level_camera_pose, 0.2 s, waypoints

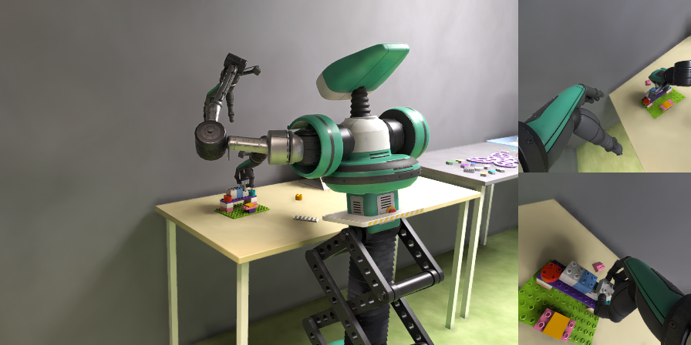R -52 592 2069, 1 100 -1, -66 1 75, 16, tips 17 25 107, 17 67 108, 7 45 63, -10 43 56, -22 42 51. L -126 264 1841, 0 100 0, 57 0 -82, 96, tips 15 12 123, 21 -106 124, 4 -106 125, -13 -107 122, -28 -104 102. Base. Camera 1428, 0 25 97, 100 -2 0
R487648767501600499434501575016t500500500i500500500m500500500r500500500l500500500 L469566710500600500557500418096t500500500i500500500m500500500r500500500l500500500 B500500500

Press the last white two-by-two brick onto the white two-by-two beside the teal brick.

R487648767501600499434501575001t500512495i502487494
